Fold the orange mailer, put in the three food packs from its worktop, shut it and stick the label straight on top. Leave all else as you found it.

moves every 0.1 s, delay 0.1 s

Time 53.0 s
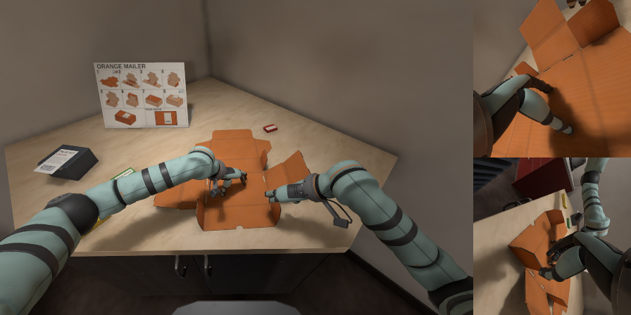C544 R529610324497590544400496500026t513520605i518559606m503559605e603603266 L495629348501600501417501444078t512504605i517416606m504412605e413585298 E500541

Lt501504499i500497499
hold
R500503500t500505500i500494500m500496501
R500511500 Lt501504499
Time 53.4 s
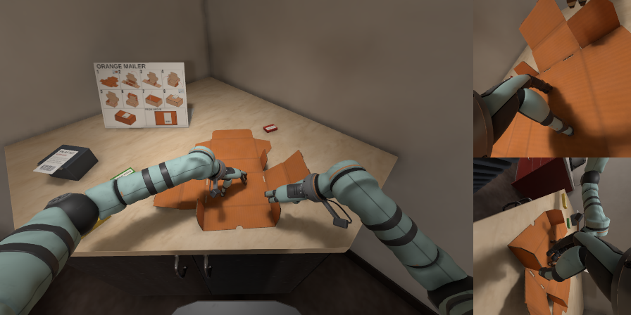C544 R529610324497590544400496500026t513520605i518558606m503559605e602603266 L495630348501600501417501444080t512505605i517413605m504412604e413585298 E500541

R499516500500500499500t500505500i500494500m500495500 Li500498499
R499517500t500505500i500494500m500494500
R499514499t500505500i500494500m500494500
Rt500505500i500493500m500494500e496506494
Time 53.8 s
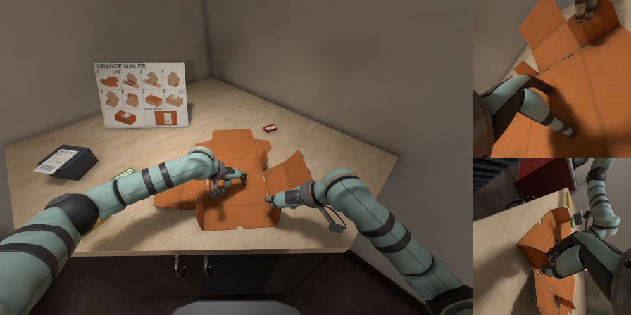C544 R529618325497590544400497500012t513527605i518550606m503552606e601606263 L495630348501600501417501444081t512506604i517414605m503412604e413585297 E500541

Rt500505500i500493500m500494500
R500499500t500505499i500494499m500494499
R499499500t500505500m500494499
R497499500t500505498i499495498m500499499
